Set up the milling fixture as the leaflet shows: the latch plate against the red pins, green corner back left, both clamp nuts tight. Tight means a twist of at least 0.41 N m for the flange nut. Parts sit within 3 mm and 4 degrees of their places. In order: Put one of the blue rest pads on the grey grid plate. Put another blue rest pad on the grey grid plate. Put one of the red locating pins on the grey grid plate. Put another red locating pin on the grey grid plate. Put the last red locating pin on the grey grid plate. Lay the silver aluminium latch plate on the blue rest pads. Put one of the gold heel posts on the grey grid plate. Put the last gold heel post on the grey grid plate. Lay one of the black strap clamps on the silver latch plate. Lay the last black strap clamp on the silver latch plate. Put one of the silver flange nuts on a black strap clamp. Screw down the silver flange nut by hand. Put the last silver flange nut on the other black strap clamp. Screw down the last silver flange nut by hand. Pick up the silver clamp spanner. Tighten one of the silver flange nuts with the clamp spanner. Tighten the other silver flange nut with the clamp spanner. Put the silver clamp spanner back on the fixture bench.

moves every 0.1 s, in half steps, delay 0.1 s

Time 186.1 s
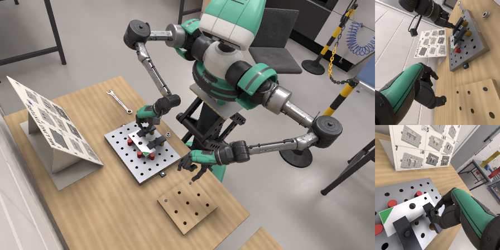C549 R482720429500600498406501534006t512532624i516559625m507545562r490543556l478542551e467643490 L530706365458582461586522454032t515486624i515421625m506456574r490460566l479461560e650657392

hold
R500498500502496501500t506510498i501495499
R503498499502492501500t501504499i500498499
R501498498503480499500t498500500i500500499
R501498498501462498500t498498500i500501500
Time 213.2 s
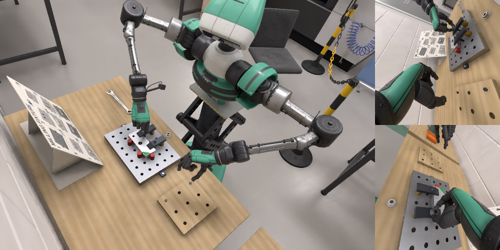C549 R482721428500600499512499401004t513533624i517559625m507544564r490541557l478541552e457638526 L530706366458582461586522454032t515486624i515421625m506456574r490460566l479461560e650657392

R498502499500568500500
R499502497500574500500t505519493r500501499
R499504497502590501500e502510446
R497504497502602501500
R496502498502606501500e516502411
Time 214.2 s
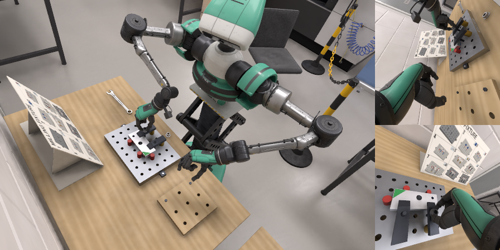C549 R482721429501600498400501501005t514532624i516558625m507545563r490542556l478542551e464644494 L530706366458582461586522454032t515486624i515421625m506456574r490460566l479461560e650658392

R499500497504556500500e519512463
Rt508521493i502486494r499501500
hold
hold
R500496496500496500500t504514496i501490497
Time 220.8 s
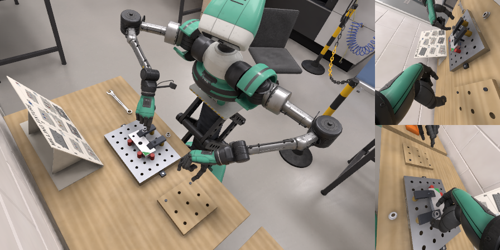C549 R488715430500600500499500400022t514521624i515572625m506543569r490541562l478541556e454653532 L530706366458582461586522454032t515486624i515421625m506456574r490460566l479461560e650657392

R535514514501462498500r500500502
R539514515503462499500r500500502
R539514515502460501500l500500501
R539514515500460500500r499500502e500504489
R537516515501462498500e500504489
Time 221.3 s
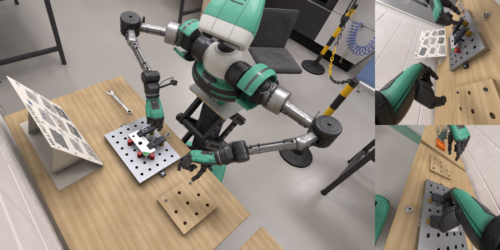C549 R498719434499600501538501408023t515520624i515573625m507543574r491540565l479539559e454655531 L530706366458582461586522454032t515486624i515421625m506456574r490460566l479461560e650657392

R534516513503462499500r500500501
R530516511502462501500
R528518510500462500500
R526520510501470498500
R526530510501484498500
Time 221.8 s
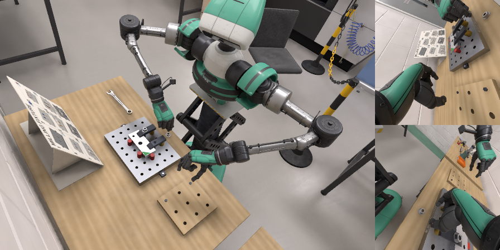C549 R506723437499600501565502424023t515520624i515573625m507543574r490540566l479539560e454657527 L530706366458582461586522454032t515486624i515421625m506456574r490460566l479461560e650656392

R523540508
R513546506
R504538502e500510491
R500520500
hold
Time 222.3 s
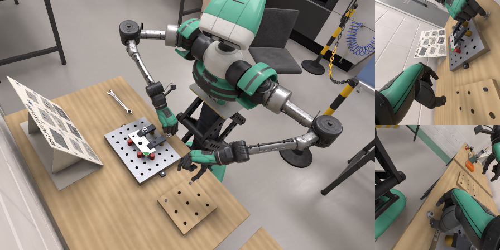C549 R511733439499600502571502429023t515520624i515573625m507543574r490540566l479539560e454662524 L530706366458582461586522454032t515486624i515421625m506456574r490460566l479461560e650657392

hold
hold
hold
hold
hold
R500512500t500504500i500496500
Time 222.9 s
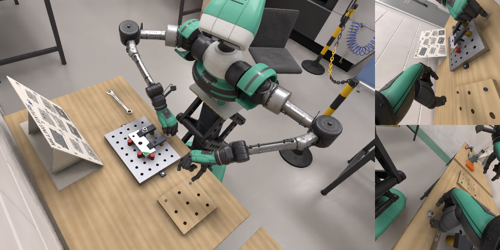C549 R511734439499600502570502429023t515520624i515573625m507543574r490540566l479539560e454662524 L530706366458582461586522454032t515486624i515421625m506456574r490460566l479461560e650657392

R500522500500498500500t500505500
R499526502i500496500
R499522502497498501500t500504500i500496500
R500514500t500504500i500496500
Ri500496500
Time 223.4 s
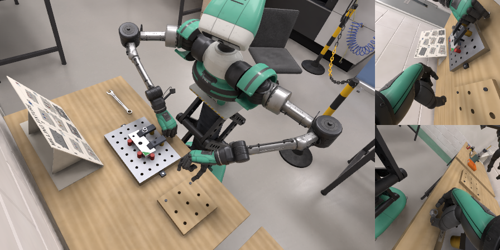C549 R511739439499600501571502430016t515525624i515569625m507543574r490540566l479539560e454664524 L530706366458582461586522454032t515486624i515421625m506456574r490460566l479461560e650657392

Rt500504500i500496500
Rt500504500i500496500
Rt500504500i500496500
Rt500504500i500495500
Rt500504500i500495500
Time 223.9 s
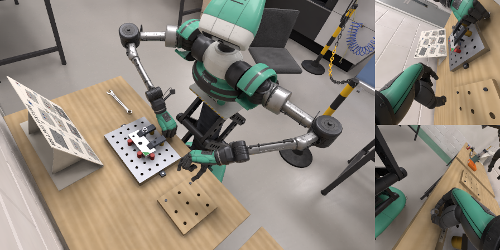C549 R511740439499600501571501430007t515531624i515563625m507543574r490540566l479539560e454665523 L530706366458582461586522454032t515486624i515421625m506456574r490460566l479461560e650657392

Rt500499500i500497500
Rt501504499i501496499
Rt501509497i502492497m500500498r500500498l500500498
Rt501513496i502489496m500500497r500500497l501500497
Rm500500497
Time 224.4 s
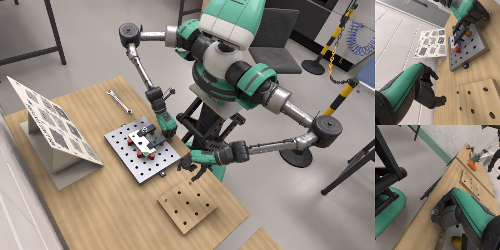C549 R511739439499600501571501430005t515532624i516560626m507543574r490540565l479539559e454665523 L530706366458582461586522454032t515486624i515421625m506456574r490460566l479461560e650657392

R502494501m500500497r500500497l501501497
R500470500m500500497r500500497
R498442499m500500497l500500498
R496424494m500500497r500500497l500500498
R493422486500498500500e500466500
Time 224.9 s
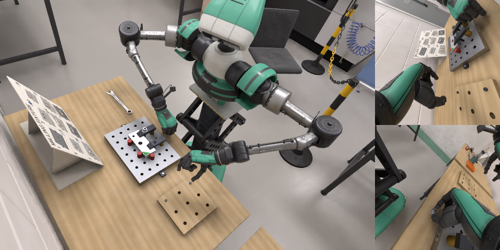C549 R510731439499600501571501430004t515533624i516560625m507543568r491540560l479540555e454661525 L530706366458582461586522454032t515486624i515421625m506456574r490460566l479461560e650657392

R490444482502488501500m500500497r500501497l500501498e500476489
R491470481502476501500e501494478
R492486483501468498500m500500497r499501498l500501498e502508472
R491488485501464498500
R492490488500462500500
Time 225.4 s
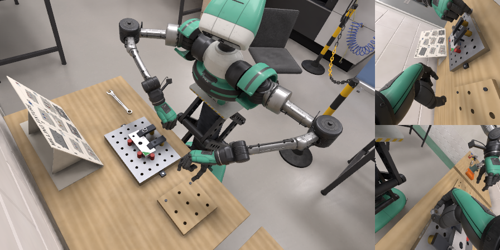C549 R508721435499600501581501441004t515533624i516560625m507543565r490541557l479541552e454658521 L530706366458582461586522454032t515486624i515421625m506456574r490460566l479461560e650657392

R493490486500462500500t502511497m500501499r500502499
R491492485500462500500
R491492485500462500500
R490492482500462500500
R490492482501462498500e512500453
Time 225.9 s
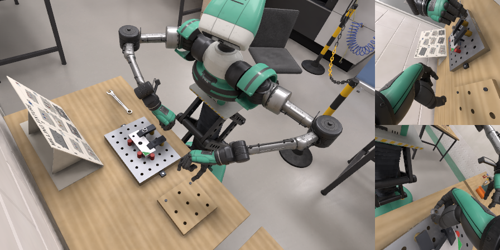C549 R506718430499600500597501477005t515533624i516560625m507544563r490543556l478541551e457662510 L530706366458582461586522454032t515486624i515421625m506456574r490460566l479461560e650657392

R490492482500462500500
R489492480500462500500
R489492480500462500500
R489492480500462500500
R489494482500462500500
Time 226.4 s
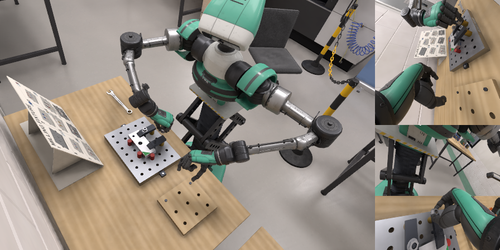C549 R503716426500600500600500509005t516533624i516560625m507544563r490543556l478541551e460663500 L530706366458582461586522454032t515486624i515421625m506456574r490460566l479461560e650657392

R490494482499462502500
R492494483499462502500e527490451
R492494483502462501500e529488454
R491494485502462501500
R491496485499462502500
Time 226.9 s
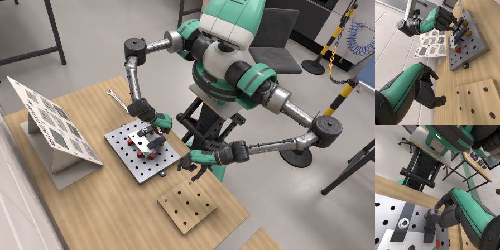C549 R500714421500600500588500547005t516533624i516560625m507544563r490543556l478541551e468662485 L530706366458582461586522454032t515486624i515421625m506456574r490460566l479461560e650657392

R493496486499462502500
R492496488500462500500
R492496488500464500500
R493498486500468500500
R490506482499480502500
